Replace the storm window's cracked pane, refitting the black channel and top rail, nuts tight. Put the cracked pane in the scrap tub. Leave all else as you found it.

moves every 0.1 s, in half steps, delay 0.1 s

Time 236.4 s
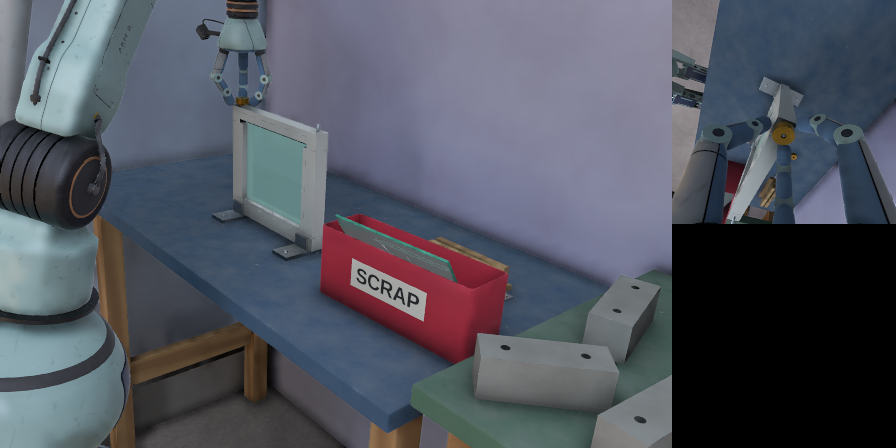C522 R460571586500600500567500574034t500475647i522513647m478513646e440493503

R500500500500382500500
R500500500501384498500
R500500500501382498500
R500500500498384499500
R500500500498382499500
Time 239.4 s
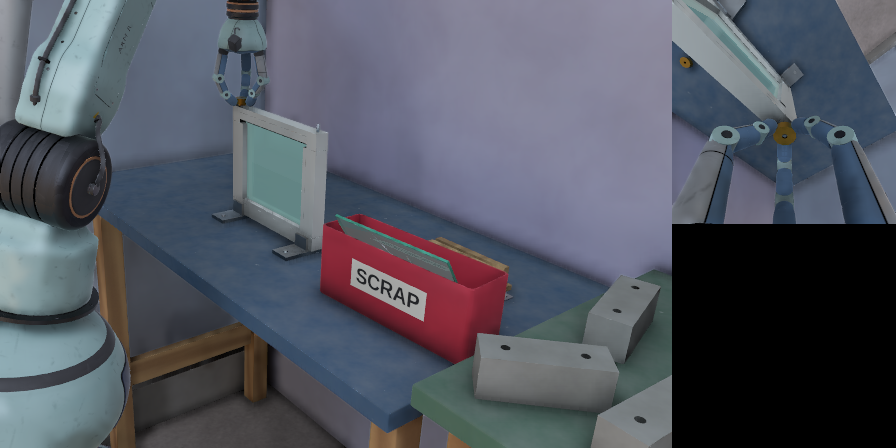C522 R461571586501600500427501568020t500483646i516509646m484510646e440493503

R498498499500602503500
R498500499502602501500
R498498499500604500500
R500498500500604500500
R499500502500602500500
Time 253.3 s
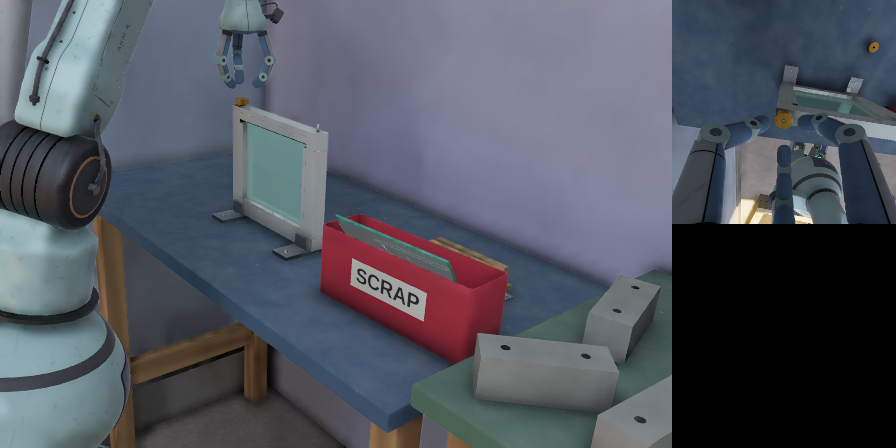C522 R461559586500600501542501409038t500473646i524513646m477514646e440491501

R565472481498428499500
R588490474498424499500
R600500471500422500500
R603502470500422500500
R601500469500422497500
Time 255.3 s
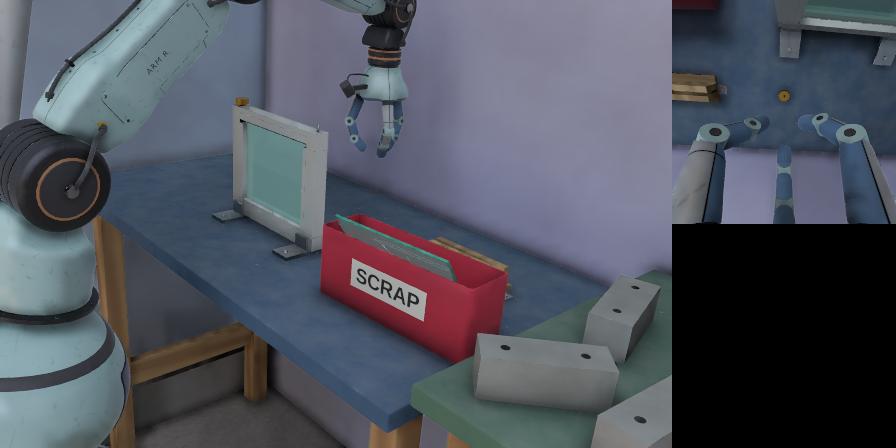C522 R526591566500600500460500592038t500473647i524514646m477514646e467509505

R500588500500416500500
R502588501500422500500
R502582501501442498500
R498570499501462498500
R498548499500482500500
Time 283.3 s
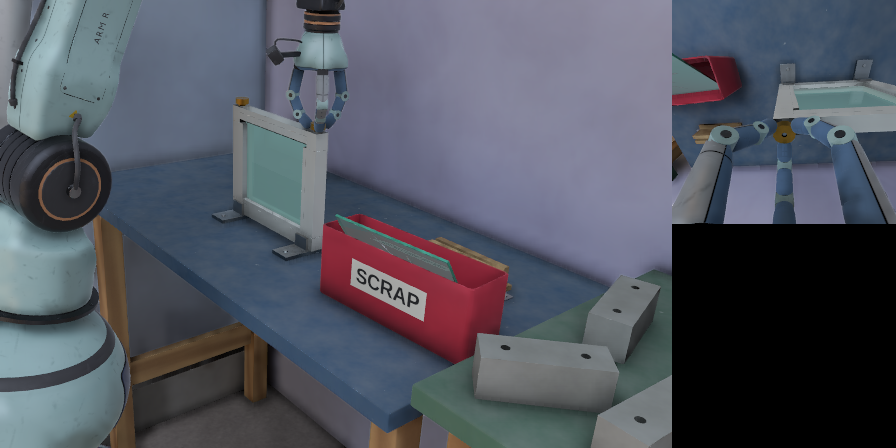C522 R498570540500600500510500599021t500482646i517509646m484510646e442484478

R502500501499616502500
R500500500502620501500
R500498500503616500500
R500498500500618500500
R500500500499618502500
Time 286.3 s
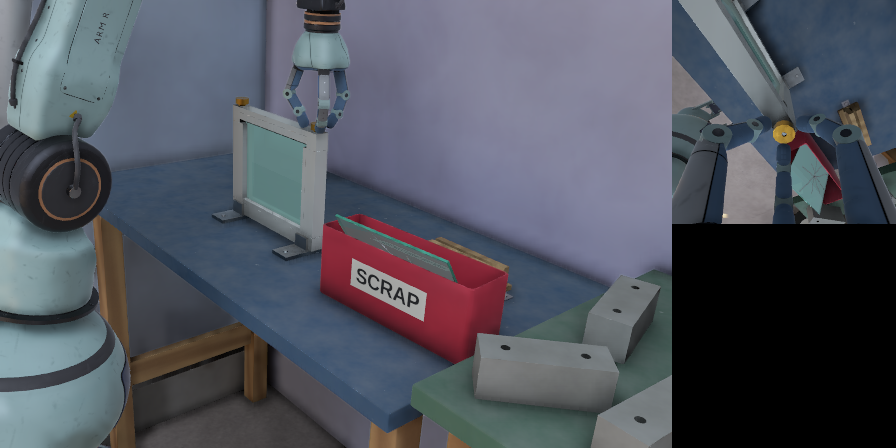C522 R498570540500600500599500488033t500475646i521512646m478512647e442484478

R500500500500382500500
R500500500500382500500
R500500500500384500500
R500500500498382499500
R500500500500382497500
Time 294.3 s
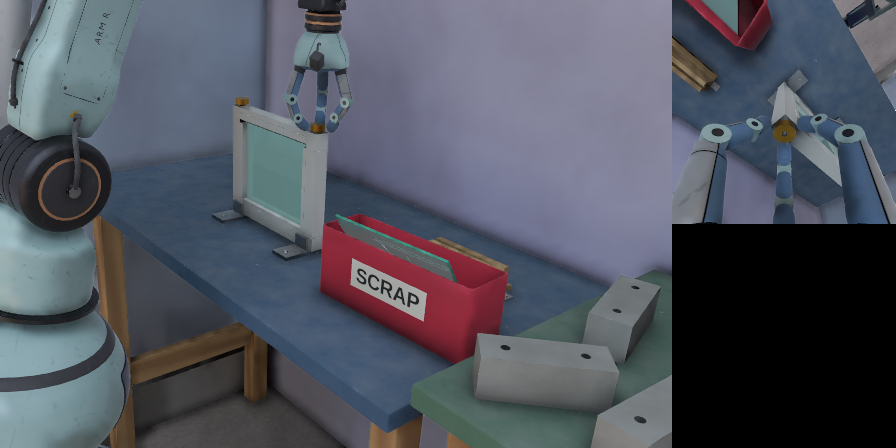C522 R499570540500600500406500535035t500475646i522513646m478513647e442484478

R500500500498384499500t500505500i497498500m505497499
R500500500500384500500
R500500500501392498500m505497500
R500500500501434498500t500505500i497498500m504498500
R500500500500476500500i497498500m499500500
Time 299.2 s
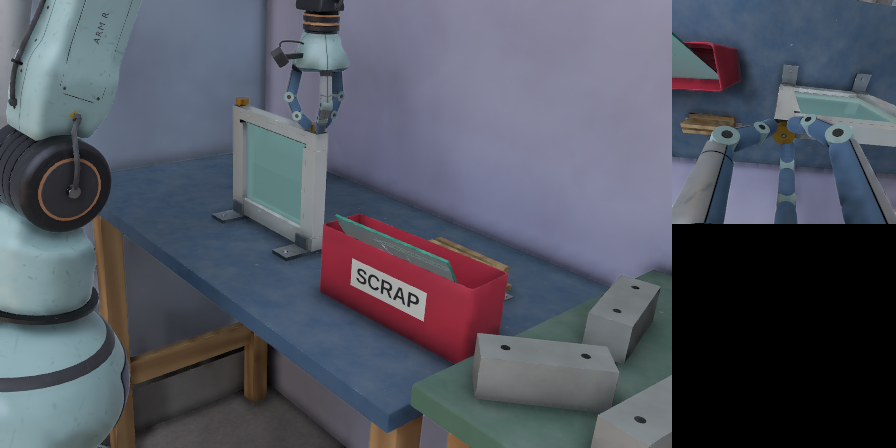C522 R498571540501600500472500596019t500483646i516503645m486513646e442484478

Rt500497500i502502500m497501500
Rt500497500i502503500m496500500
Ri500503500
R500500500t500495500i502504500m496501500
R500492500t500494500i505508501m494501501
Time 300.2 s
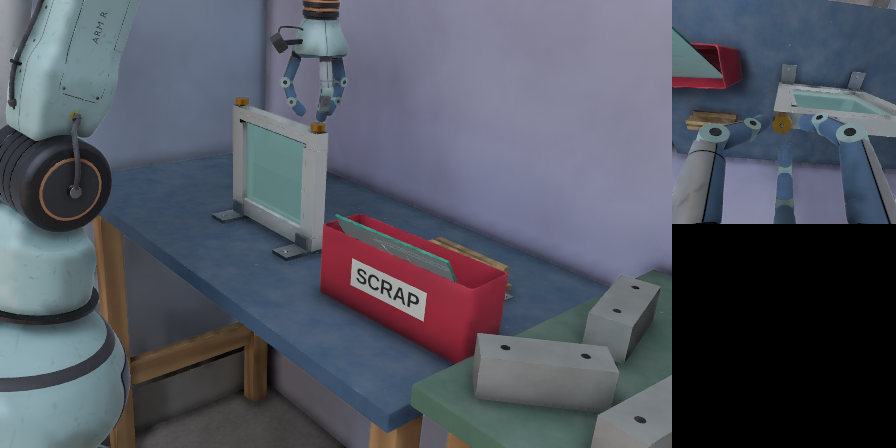C522 R497563542501600500473500596039t500473646i524513646m477514646e441483477

R450500562
R441500574
R436500577
R436502577
R434502580
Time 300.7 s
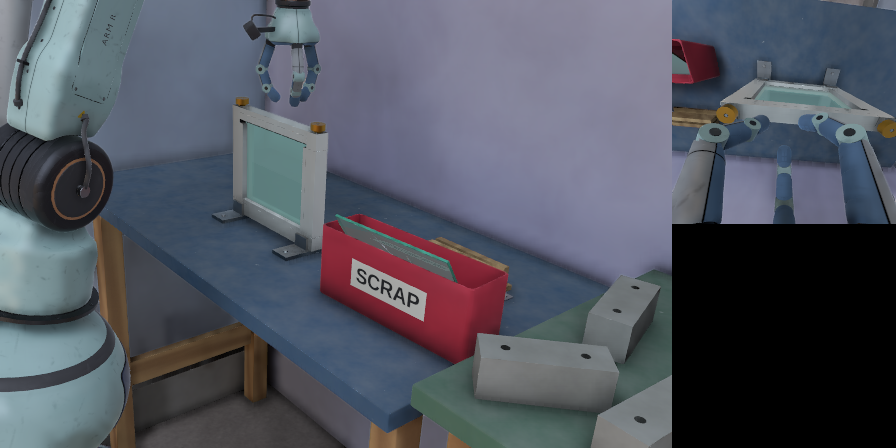C522 R482563560501600499473501596039t500473646i524514647m476514646e441486486

R435500579
R436500577500500503500
R440502572
R451506561
R463510545
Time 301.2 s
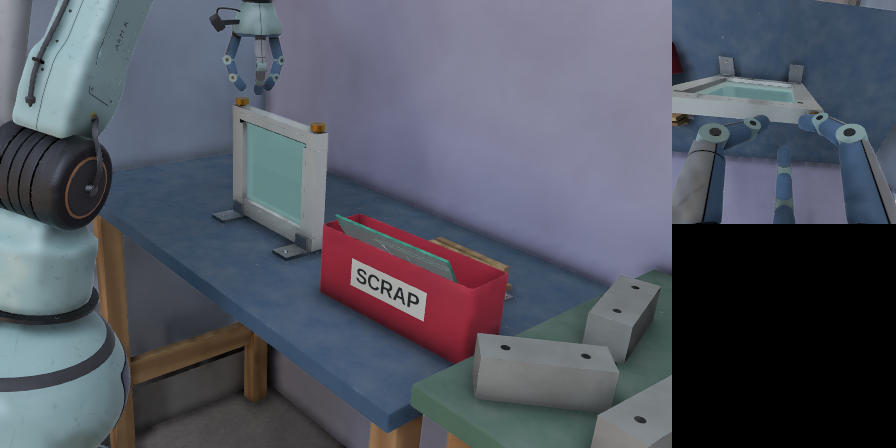C522 R465563582500600499473501596039t500473646i524514647m476514646e440491500

R478524526
R493536510t500504500i496498500m503498500
R499532502
R500522500502500501500t500504500i496498500m503498500
R500512500t500504500i495498500m503498500
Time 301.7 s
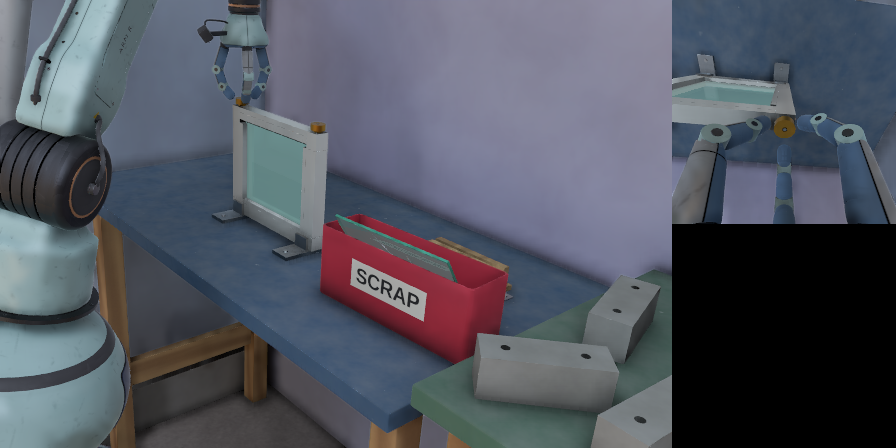C522 R461570587500600499473500596033t500476646i521512647m479513646e440493503

Rt500504500i496498500m503498500
Rt500504500i496497500m503498500
Rt500499500i500499500m503498500
Rt500499500m503498500
Rm504498500
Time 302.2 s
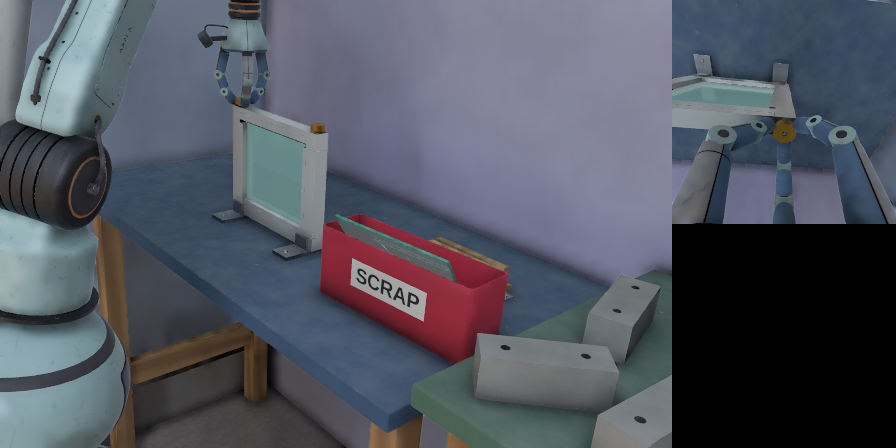C522 R461571587500600500473500596026t500479647i518511647m482510646e440493503

Rm504498500
Rm504498500
Rm504498500
Rt500506498i491495496m507496497
Rt500512495i484491492m513492492
R498500499500504500500t500509497i487493494m510494494
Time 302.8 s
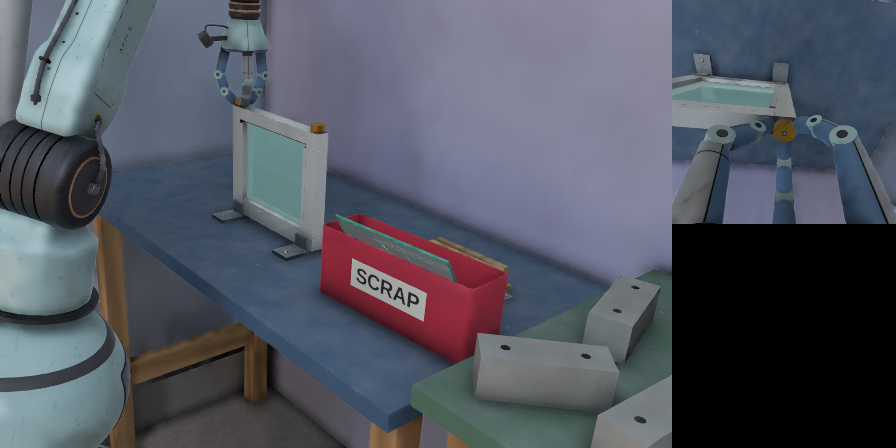C522 R461571587500600500473500596021t500480646i518510647m487508646e440493503

R495500496500510500500t500509496i486492493m512493493
R495498496500520500500t500511495i484491491m514492491
R497498498500530500500t500513494i482489490m518490489
R497498498500536500500t500514493i480489488m520488487
R497498498500538500500t500516492i477489486m521486485
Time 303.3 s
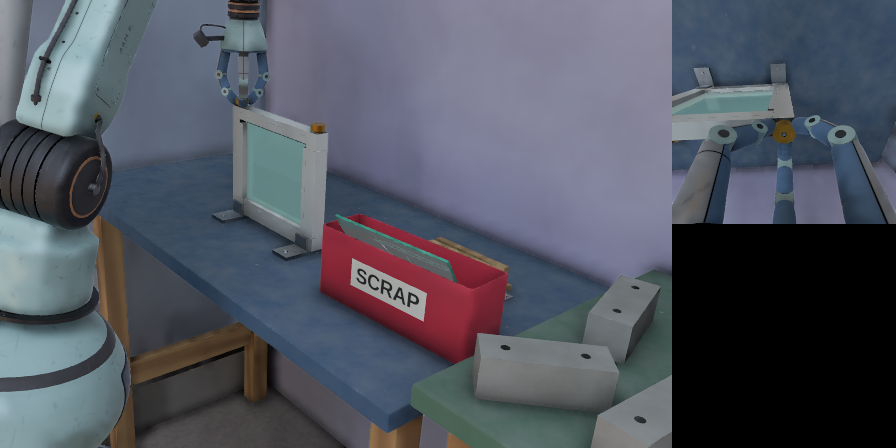C522 R461572586500600500494500600020t500481646i517508646m488510646e440493503

R497498498500540500500i476489485m521484484
R496498499499540502500t500516492i475490486
R496498499499540502500i473492485m519482485
R496498499500540500500
R496498499500530500500i472494485m517481486
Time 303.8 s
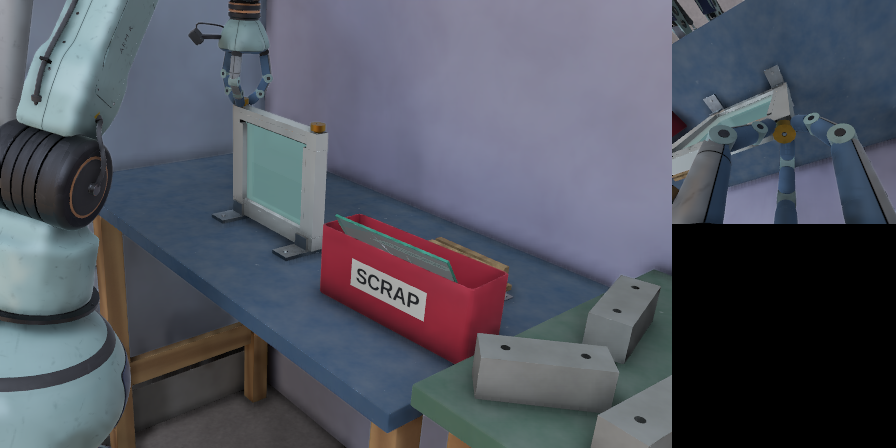C522 R461572586500600500530500596020t500481645i519506646m490511645e440493503

R496498499502520501500
R496498499502516501500i471496485m516479486
R494498501500514500500
R494498501500514500500i471497485m516478486
R494498501500516500500
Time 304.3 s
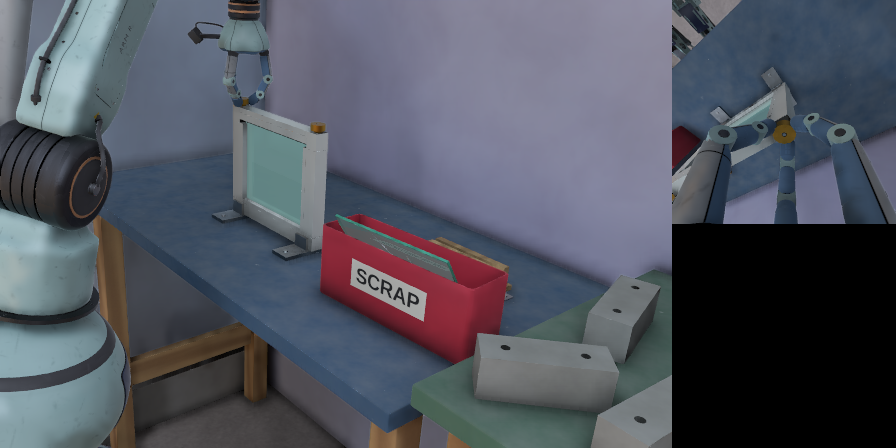C522 R461572586500600500542500591020t500482645i519506646m489511645e440493503

R496498502500516500500i470498485m515477485
R500500500500494500500
hold
hold
hold
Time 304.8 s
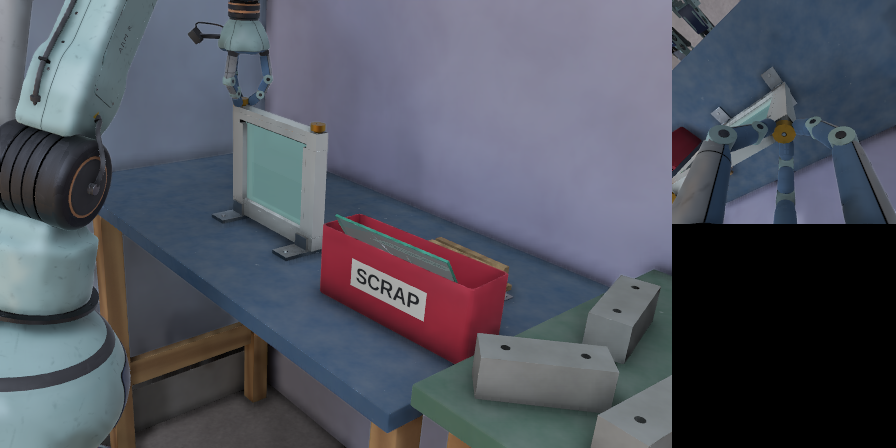C522 R461572586500600500541500591019t500481645i515512646m489510645e440493503

Ri475491485m515477485
Rt500509496i487495494m510491494
Rt500501500i500499500m501500500
Rt500498500i502501500m498501500
R497500500t500498500
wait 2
R500496500t500493500i505502500m490502500
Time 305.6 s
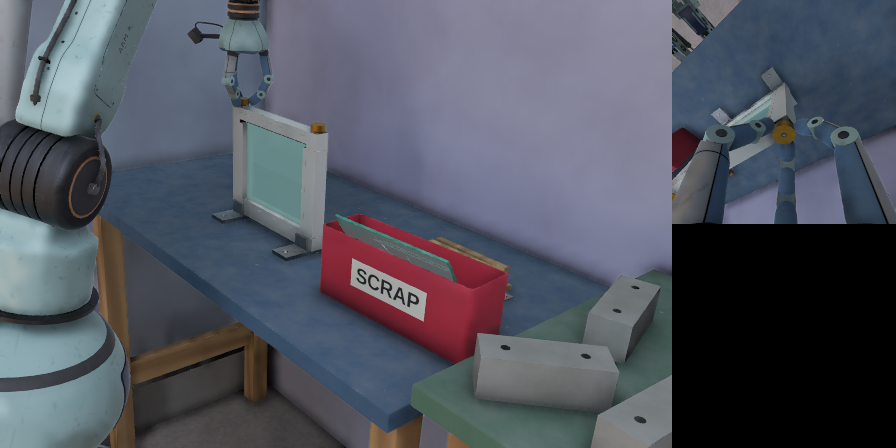C522 R461572586500600500542500591024t500479646i517513646m487512646e440493503

R500488500t500491500i506502500m488502500
R498474499t500494501m488502501
R498460496t500499501i504500501m495501501
R487452487t500490501i512505501m489506501
R473446477t500488500i512506500m490506500
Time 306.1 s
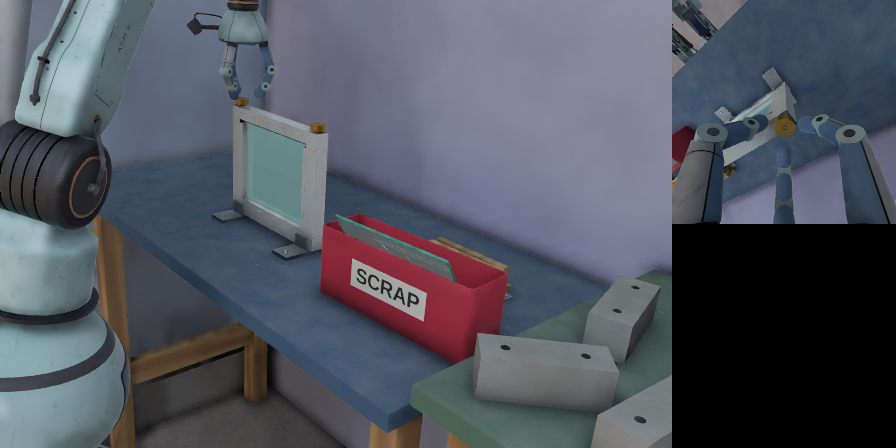C522 R460565586500600500543500590040t500472647i523514646m475514646e439491500

R465450471
R465458471
R473470477
R484482485
R490490493
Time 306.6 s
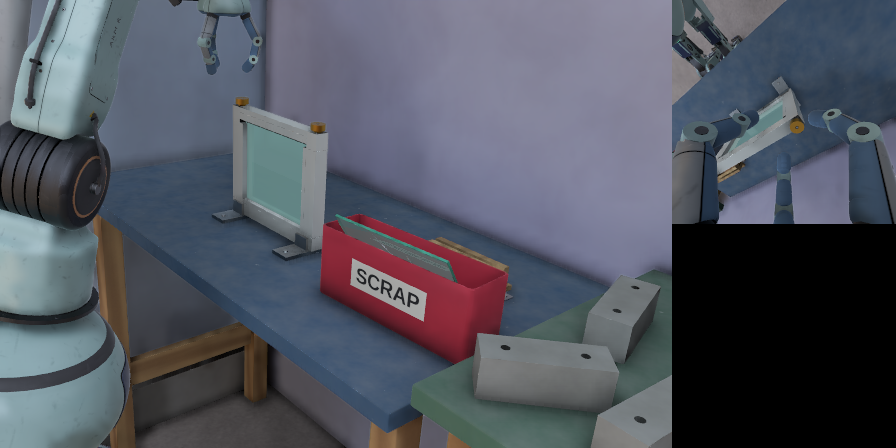C522 R452554579500600500543499591064t500460647i534520646m465520646e436487493

hold
hold
hold
hold
hold
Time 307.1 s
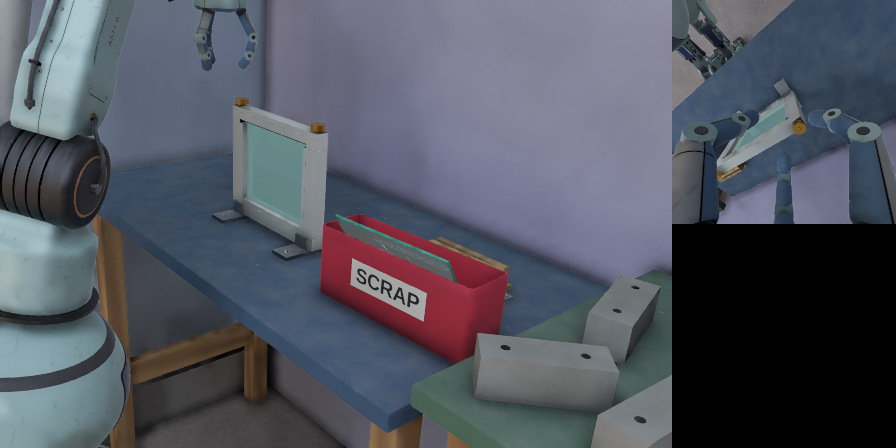C522 R451553578500600500543500591064t500459647i535520646m465520646e436487492

hold
hold
hold
hold
hold
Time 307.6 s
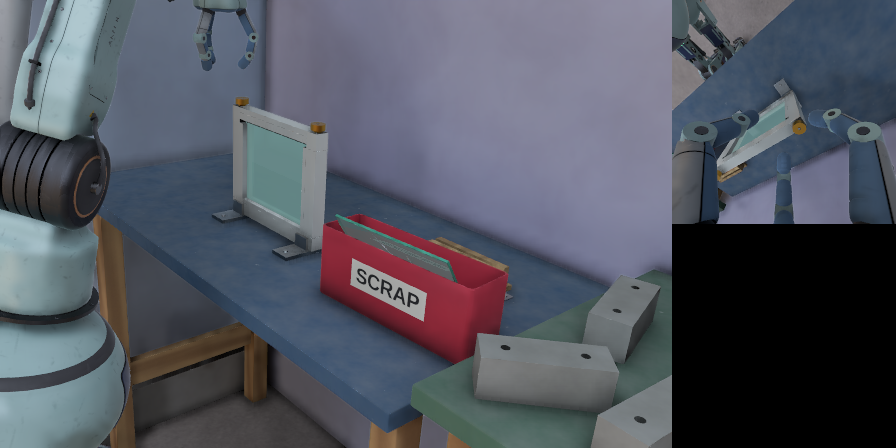C522 R451553578500600500543500591064t500459647i535520646m465520646e436487492

done
